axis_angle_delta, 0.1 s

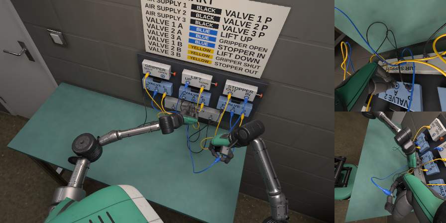R 472 -208 282, -25 -21 -95, 45 84 -30, 1, tips 18 35 106, 18 57 108, 6 45 63, -10 43 56, -22 41 51. L 721 -23 228, 100 -1 0, 0 58 81, 0, tips 15 -43 126, 25 -47 125, 6 -48 126, -10 -43 56, -22 -42 51. Base. Camera 47 -154 1104, 56 21 -80, 34 -94 -1

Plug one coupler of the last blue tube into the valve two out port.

right position: 0.0 0.0 0.0; gripper: 0.0; thumb: 0.1 0.9 -0.5; index: 0.2 -0.8 -0.4; middle: 0.0 0.0 0.0; ring: 0.0 0.0 0.0; little: 0.1 0.0 0.1
left thumb: 0.1 -1.8 -0.6; index: -0.3 0.7 -0.2; middle: -0.1 0.7 -0.4; ring: 0.0 0.0 0.0; little: 0.1 0.1 0.1
